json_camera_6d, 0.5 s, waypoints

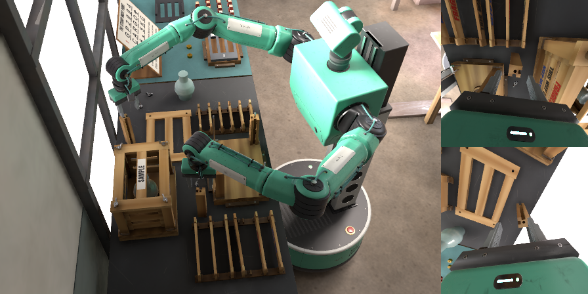R -355 -145 1776, 3 63 77, -78 50 -38, 58. L -68 130 1556, 1 63 77, -100 -3 3, 58. Base. Camera 1472, -2 -63 -77
{"right": {"position": [-0.355, -0.145, 1.776], "rotation": [0.626, 0.593, -0.507, -0.779, 0.499, -0.380], "gripper": 0.058}, "left": {"position": [-0.068, 0.130, 1.556], "rotation": [-0.040, 0.773, -0.633, -0.999, -0.026, 0.031], "gripper": 0.058}, "base": [0.000, 0.000, 0.000]}

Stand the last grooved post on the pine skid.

{"right": {"position": [-0.383, -0.143, 1.790], "rotation": [0.595, 0.614, -0.519, -0.804, 0.470, -0.365], "gripper": 0.058}, "left": {"position": [-0.068, 0.130, 1.556], "rotation": [-0.040, 0.774, -0.632, -0.999, -0.026, 0.032], "gripper": 0.058}, "base": [0.000, 0.000, 0.000]}
